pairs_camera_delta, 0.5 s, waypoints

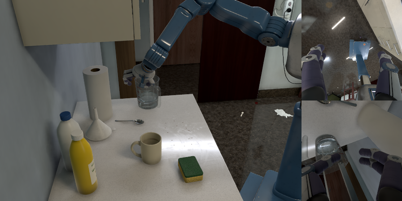R -72 -73 1225, -40 41 82, -91 -27 -31, 41, tips 0 -34 134, 12 24 131, -12 24 131. L 617 16 591, 3 87 50, -82 -26 51, 126, tips 0 75 145, 12 -74 147, -12 -74 147. Camera 707, -3 -87 -49

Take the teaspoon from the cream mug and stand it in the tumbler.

R: position x=-32 y=+59 z=+10 rotation rx=-2.8 ry=-14.1 rz=-16.9 grip=-15 thumb thumb_x=+0 thumb_y=+11 thumb_z=-4 index index_x=+0 index_y=-5 index_z=+0 middle middle_x=+0 middle_y=-4 middle_z=-1 | L: position x=+0 y=+0 z=+0 rotation rx=-0.1 ry=+0.0 rz=+0.0
